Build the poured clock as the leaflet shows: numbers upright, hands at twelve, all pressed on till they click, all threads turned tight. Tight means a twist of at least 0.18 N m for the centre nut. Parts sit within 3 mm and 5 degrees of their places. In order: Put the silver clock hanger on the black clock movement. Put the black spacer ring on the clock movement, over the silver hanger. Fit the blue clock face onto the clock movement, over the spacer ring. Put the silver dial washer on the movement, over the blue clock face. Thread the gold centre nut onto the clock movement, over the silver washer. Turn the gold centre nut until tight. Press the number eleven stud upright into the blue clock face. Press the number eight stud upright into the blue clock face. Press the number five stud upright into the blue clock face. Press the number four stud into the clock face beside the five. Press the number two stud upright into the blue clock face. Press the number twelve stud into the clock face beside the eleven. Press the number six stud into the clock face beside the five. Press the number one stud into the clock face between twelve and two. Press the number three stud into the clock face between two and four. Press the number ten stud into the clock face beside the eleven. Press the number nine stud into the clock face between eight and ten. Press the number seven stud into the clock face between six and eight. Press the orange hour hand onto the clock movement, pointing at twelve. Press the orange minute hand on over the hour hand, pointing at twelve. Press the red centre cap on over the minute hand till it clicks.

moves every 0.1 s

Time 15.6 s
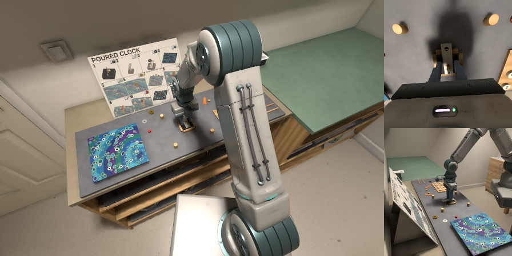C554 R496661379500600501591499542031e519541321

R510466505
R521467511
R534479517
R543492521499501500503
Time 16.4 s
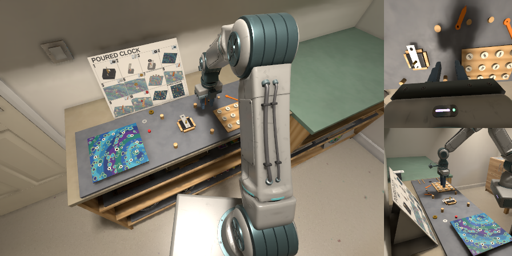C554 R524648393500600500591500541034e534539323

R548501524
R548500524500500500503
R548501524
R548500524e519515515
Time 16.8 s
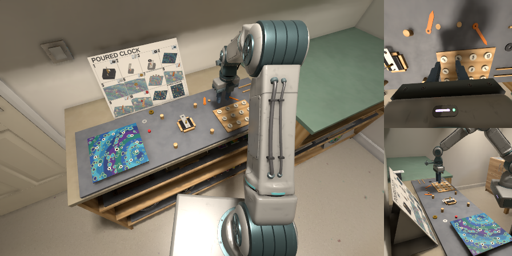C554 R544648403500600500591500541037e543544329

R548501524
R548501524
R548501524
R548500524500500500503
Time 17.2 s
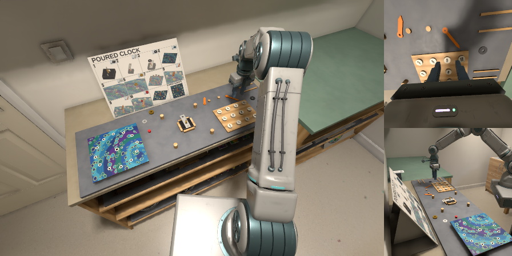C554 R564648413500600500591500541037e552552335

R548500524
R547502524
R543510521
R535519517
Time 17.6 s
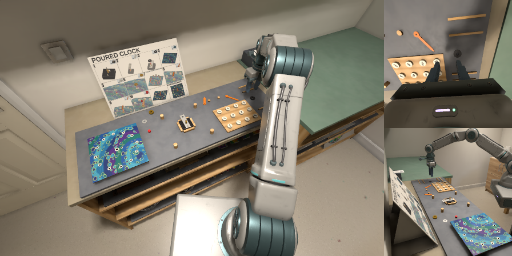C554 R581648421500600500591500541040e562564342

R521525511
R508524505
R500515500
R499506499
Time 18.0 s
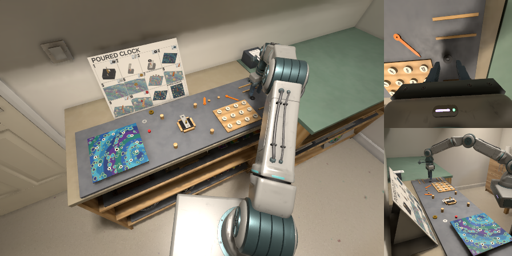C554 R588658425500600500591500541040e565573345

hold
hold
hold
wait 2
R500510500
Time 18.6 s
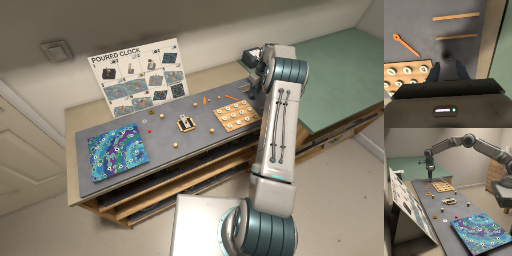C554 R588658425500600500591500541040e565573345

R500520500
R500522500
R500515500
R500507500
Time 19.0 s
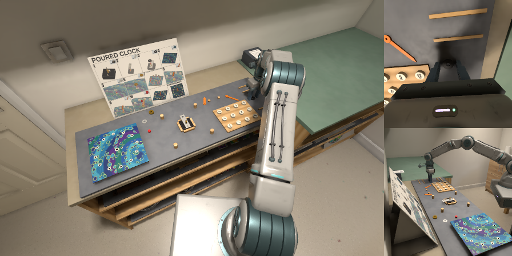C554 R588666425500600500591500541040e565576347

hold
hold
R500500500500500500479
hold
hold
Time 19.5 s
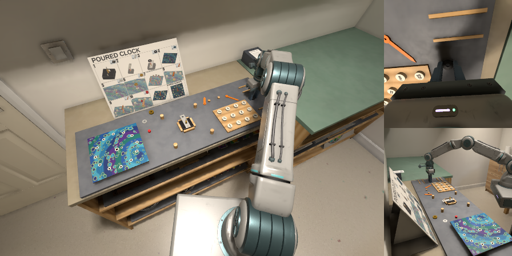C554 R588666425500600500591500541025e565576347

hold
hold
hold
R500487500
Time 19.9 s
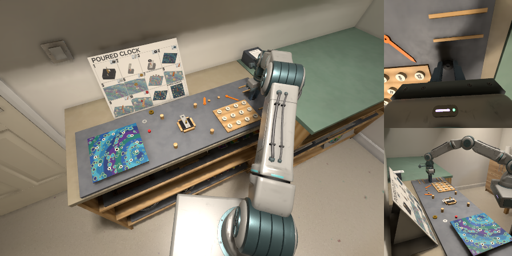C554 R588666425500600500591500541025e565576347

R500473500
R498458499
R494456497
R479466490
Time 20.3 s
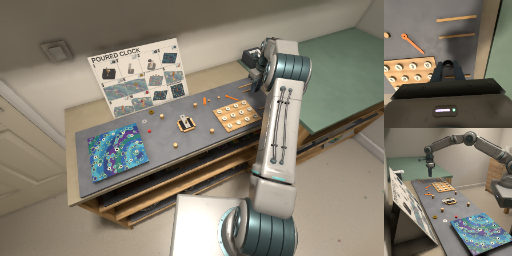C554 R587652425500600500591500541025e564569344

R463483481
R453494476
R452498475
R453500475
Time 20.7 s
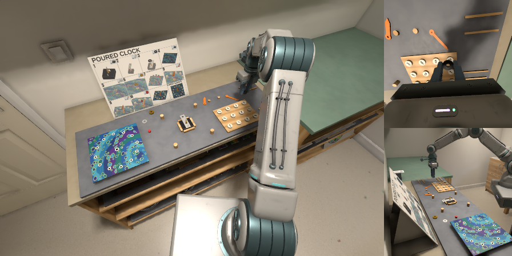C554 R568647415500600500591500541025e555555337

R453500475
R452499475
R453499475
R453500475
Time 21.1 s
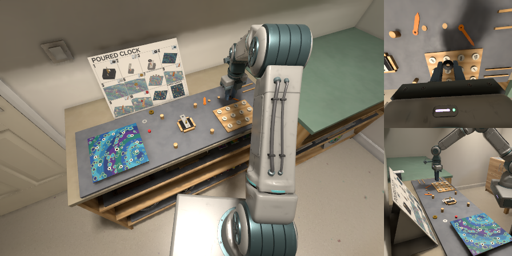C554 R551647406500600500591500541025e546546330

R453500475
R452500476
R452500476
R453500475
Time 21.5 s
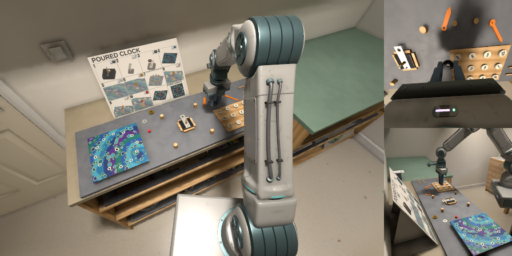C554 R531648396500600500591500541025e537540324

R453500475
R453499475
R453500476
R456500477
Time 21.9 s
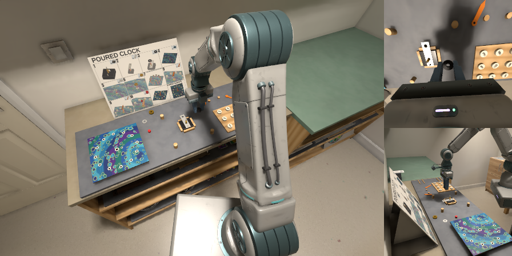C554 R509648385500600500591500541025e528536319

R461501480
R470503484
R479505489
R489506494
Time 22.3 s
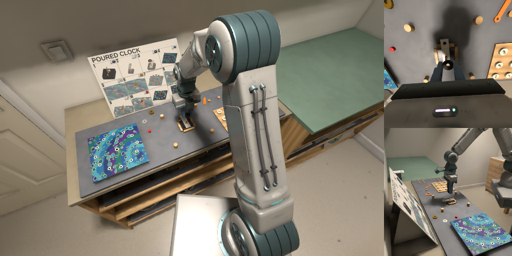C554 R497649379500600500591500541025e523536316

R496506497
R499504499
hold
hold
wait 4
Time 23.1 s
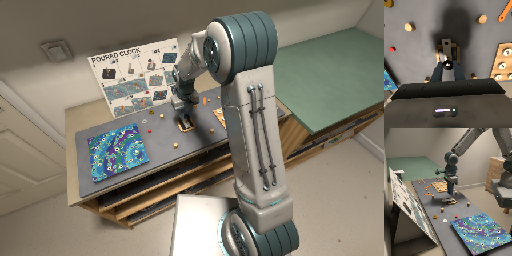C554 R497651378500600500591500541025e522536316

R500503500
R500508500501500500500
R500513500
R500514500
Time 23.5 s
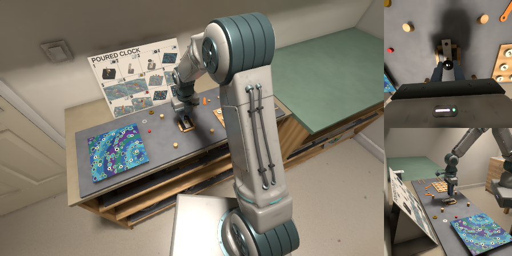C554 R497654379500600501591500541025e521537318

R500514500
R501513499
R501512499
R500510500
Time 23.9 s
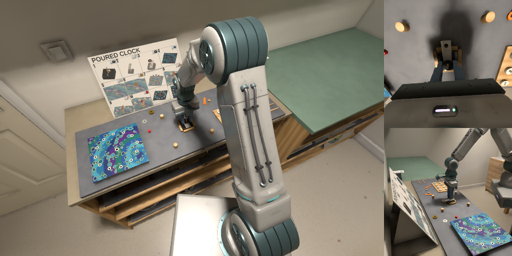C554 R497659378500600501591500541025e520540320

R500508500
R500506500
hold
R500501500
